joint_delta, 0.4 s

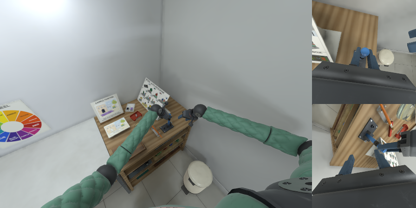R joints 22 62 -45 113 50 -53 59, 694 -357 203, 45 26 -85, 17 91 37, 60. L joints 29 -1 -44 79 39 -62 152, 780 -272 160, 24 -64 -73, -94 -35 0, 21. Torso joints 945. Base. Camera 145 -24 930, 72 -14 -68, -20 -98 0

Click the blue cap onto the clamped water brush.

L499499500495500504497491 B500500500
